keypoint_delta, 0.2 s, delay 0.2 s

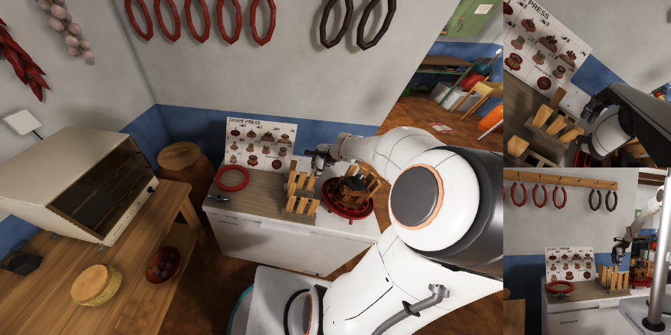R 315 597 554, 1 100 1, 21 -2 98, 38, tips 21 37 177, 34 96 178, 9 96 178, -14 57 94, -30 55 84. Base. Head 12 46. Camera 1636, 0 72 69, 100 0 0

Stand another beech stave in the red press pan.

R499503501498499503496499494t500500500m500500500r500500500l500500500 B500500500 E500500
